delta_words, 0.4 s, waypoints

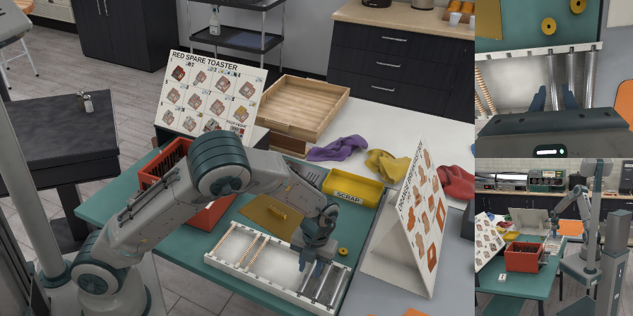R 197 858 690, 0 100 0, 87 0 -49, 32. Base. Camera 913, 0 58 82, 100 0 0

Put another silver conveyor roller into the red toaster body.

R down 23 away 1 B500500500
